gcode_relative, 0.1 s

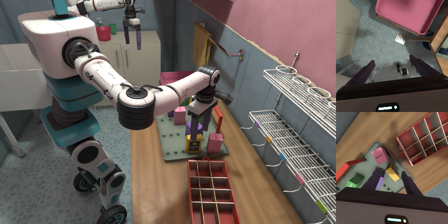R 333 -521 121, 0 -1 -100, -99 -13 0, 71. L 521 257 226, 0 0 -100, 0 -100 0, 128. Base. Camera -160 -888 687, 52 60 -61, 76 -65 2

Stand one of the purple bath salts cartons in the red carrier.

T1 G91 G1 X13.5 Y16.5 Z2.1 A0.0 B-0.2 C-3.7 S71.0
